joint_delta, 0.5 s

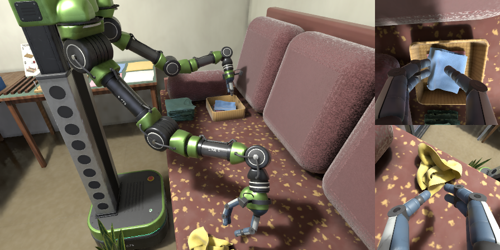R joints 33 37 59 -39 -80 -169, 488 -643 789, -59 -15 -79, -49 84 21, 26, tips 0 -22 145, 12 21 147, -12 21 146. L joints 7 46 55 38 -100 80, 748 232 831, 17 4 -98, -12 -99 -6, 26, tips 0 22 145, 12 -21 146, -12 -21 146. Torso joints 519. Base. Camera 322 -1043 1454, 9 83 -55, 99 -14 -5

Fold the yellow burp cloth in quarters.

R509523350476599574501t500500500i500499500m500500500 L500500500500500500501t500500500i500500500m500500500 B500500500
